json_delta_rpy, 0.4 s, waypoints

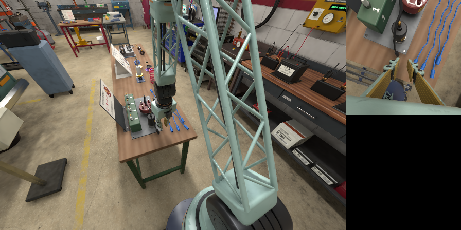R 597 42 915, 19 1 -98, 24 -97 4, 30. Camera 54 181 1585, 65 -25 -72, -36 -93 0

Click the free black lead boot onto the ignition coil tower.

{"arm": {"position": {"x": -6.1, "y": 22.4, "z": -54.8}, "rotation": {"roll": -3.2, "pitch": -5.1, "yaw": 12.8}}}
